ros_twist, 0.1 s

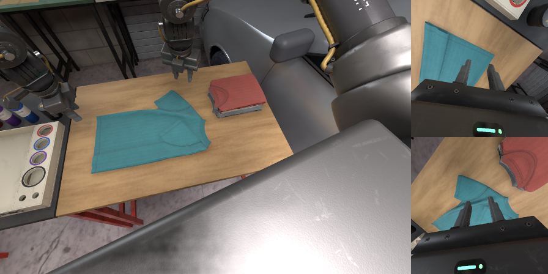R 606 -173 177, 20 -3 -98, -60 -79 -10, 38. L 630 200 150, 14 0 -99, 99 2 14, 38. Base. Head -25 60. Camera 111 -29 634, 45 -21 -87, -42 -91 0

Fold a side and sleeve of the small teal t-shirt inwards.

right_twist: {linear: {x: 0.057, y: 0.039, z: -0.039}, angular: {x: -0.06, y: -0.03, z: 0.42}}
right_gripper: {position: 0.038}
left_twist: {linear: {x: 0.037, y: -0.018, z: -0.026}, angular: {x: 0.16, y: 0.03, z: -0.69}}
left_gripper: {position: 0.038}
cmd_vel: {linear: {x: 0.000, y: 0.000}, angular: {z: 0.00}}
head: {pan: 0.00, tilt: 0.00}
